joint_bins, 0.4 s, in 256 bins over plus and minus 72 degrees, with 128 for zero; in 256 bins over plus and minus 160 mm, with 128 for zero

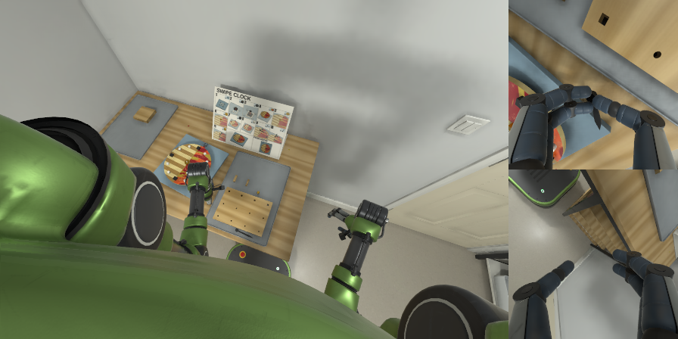R joints 11 -14 110 -14 -102 -69, 385 -252 953, 24 35 -91, 52 74 42, 56, tips 0 -37 145, 12 36 147, -12 36 147. L joints 26 -13 98 0 -107 0, 342 347 883, 28 14 -95, -86 -40 -31, 0, tips 0 8 129, 12 -11 132, -12 -7 131. Torso joints 817. Base. Camera 92 22 1803, 43 16 -89, 34 -94 0

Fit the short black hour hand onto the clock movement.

128 128 128 128 128 128 113 128 128 128 128 128 128 128 128 128 131 129 136 139 126 160 0 128 128 128 128 128 128 128 128 128 128 128 128 128
